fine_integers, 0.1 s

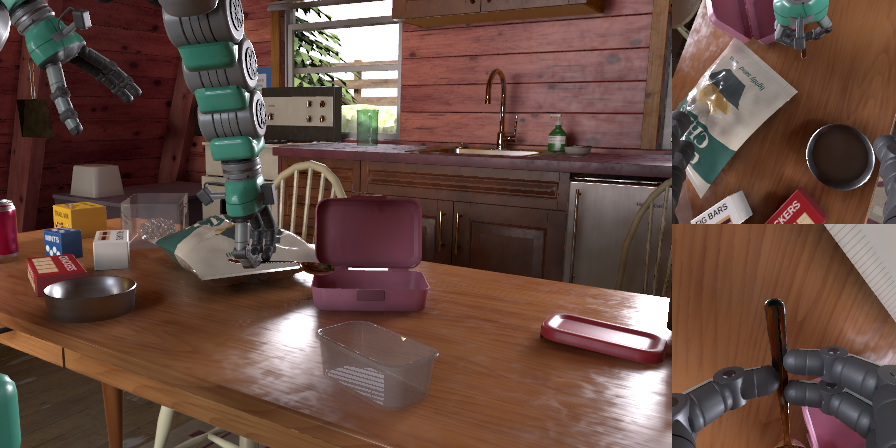R 666 -179 82, 22 -3 -98, 96 19 21, 2, tips 0 -11 129, 12 8 130, -12 7 130. L 582 53 327, 37 -44 -82, -93 -12 -35, 126, tips 0 75 145, 12 -74 147, -12 -74 147. Camera -184 -720 321, 89 42 -17, 43 -90 1
66584,-17944,8193,18745,22722,1664,206,0,-1150,12900,1151,785,13020,-1152,747,13043,58226,5293,32735,21160,-20352,9220,12610,0,7514,14544,1152,-7409,14653,-1152,-7410,14653

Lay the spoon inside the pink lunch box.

70778,-21129,8820,18919,21923,2108,0,0,-973,12804,1151,627,12964,-1151,657,12999,58226,5277,32730,21162,-20357,9205,12610,0,7514,14544,1151,-7410,14653,-1152,-7410,14653
